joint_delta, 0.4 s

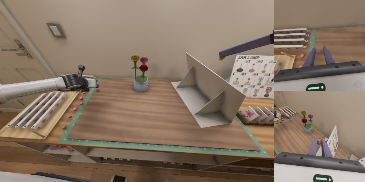R joints 108 69 -80 97 -72 67 -10, 563 -279 379, 58 49 -65, 65 -76 0, 18. L joints 80 66 -98 102 -142 51 72, 613 396 78, 69 16 -71, 22 -97 0, 34. Torso joints 307. Base. Camera 151 12 520, 71 11 -69, 15 -99 0

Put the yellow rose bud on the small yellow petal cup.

R535362481529347481770494 L493494500490493495506500 B500500500
